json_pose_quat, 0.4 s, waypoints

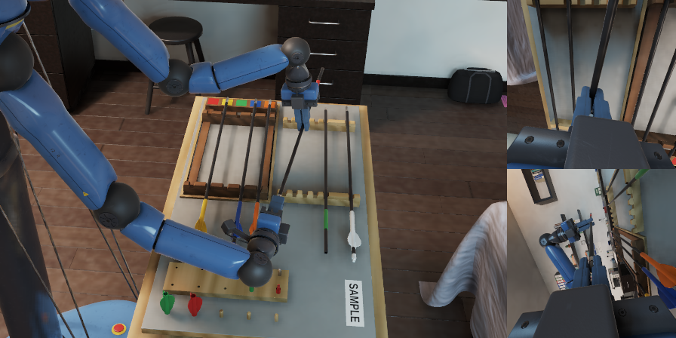R 590 -42 175, 15 99 0, -7 1 -100, 8. L 642 300 174, 15 -2 -99, -98 15 -15, 8. Base. Camera 626 -1285 1229, -6 79 -61, 100 9 1
{"right": {"position": [0.590, -0.042, 0.175], "rotation": [0.706, -0.703, 0.078, -0.030], "gripper": 0.008}, "left": {"position": [0.642, 0.300, 0.174], "rotation": [0.050, -0.649, 0.757, -0.057], "gripper": 0.008}, "base": [0.000, 0.000, 0.000]}

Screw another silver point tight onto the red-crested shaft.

{"right": {"position": [0.589, -0.045, 0.175], "rotation": [0.645, -0.602, 0.377, 0.281], "gripper": 0.000}, "left": {"position": [0.642, 0.299, 0.174], "gripper": 0.000}}
